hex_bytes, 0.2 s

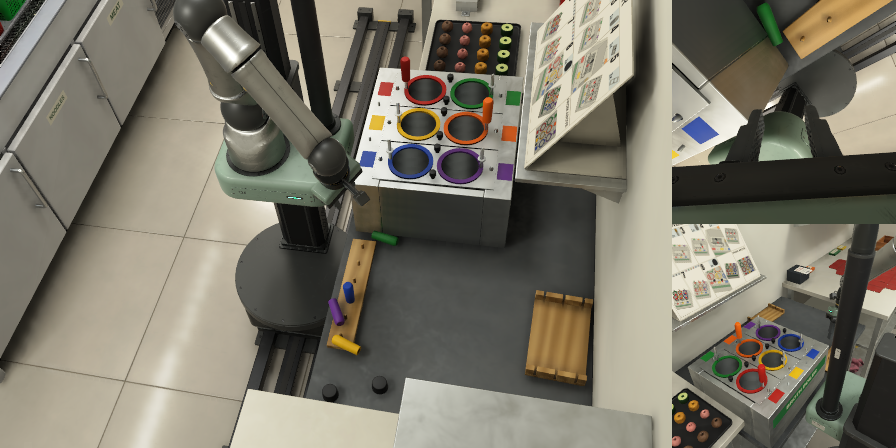R -123 1296 1045, 6 95 30, -68 26 -68, 40. Base. Camera 1501, -9 80 60, 99 11 0

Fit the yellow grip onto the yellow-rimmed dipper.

993A4B80F8099A273DA39800800800
